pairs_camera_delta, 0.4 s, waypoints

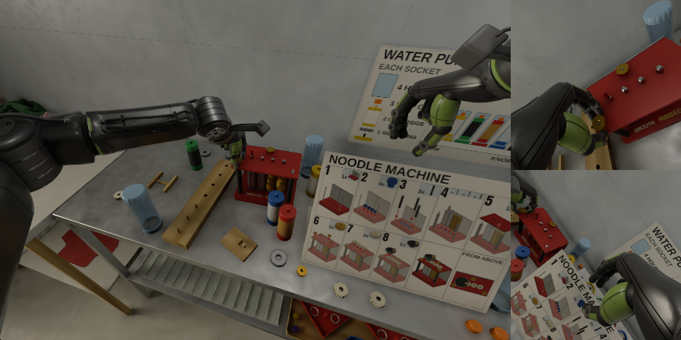R 267 -52 380, 0 73 69, -16 -68 72, 34, tips 15 22 125, 24 72 126, 7 71 125, -10 40 66, -22 39 59. L -51 -29 639, 1 73 68, -18 67 -72, 24, tips 16 -26 124, 24 -65 125, 6 -65 125, -10 -43 56, -22 -42 51. Base. Head 1 43. Camera 1405, 0 -73 -69

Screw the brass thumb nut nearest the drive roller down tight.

R: position x=+0 y=+0 z=+0 rotation rx=+0.2 ry=+0.1 rz=+0.3 grip=+1 thumb thumb_x=+1 thumb_y=+0 thumb_z=-1 index index_x=+0 index_y=+0 index_z=+0 middle middle_x=+0 middle_y=+0 middle_z=+0 ring ring_x=+0 ring_y=+0 ring_z=+1 little little_x=+1 little_y=-1 little_z=+0 | L: position x=+2 y=+0 z=+0 rotation rx=+0.0 ry=-31.9 rz=-29.8 grip=+2 thumb thumb_x=+0 thumb_y=+0 thumb_z=+0 index index_x=+0 index_y=-2 index_z=+0 middle middle_x=+0 middle_y=-3 middle_z=+1 ring ring_x=+0 ring_y=+1 ring_z=+1 little little_x=+1 little_y=+1 little_z=+1
